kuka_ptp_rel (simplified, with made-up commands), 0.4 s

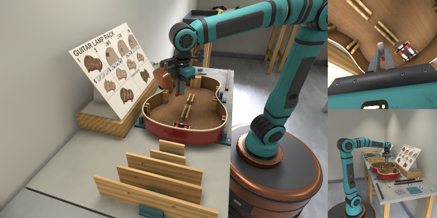R joints -11 -8 108 -1 80 -26, 567 98 127, 0 -1 -100, -61 79 -1, 13. Camera 635 788 549, 0 -80 -60, -100 1 -2

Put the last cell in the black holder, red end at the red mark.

PTP_REL {A1 -8.52, A2 3.45, A3 -0.90, A4 0.05, A5 -2.60, A6 -16.47}
GRIP(7.6)
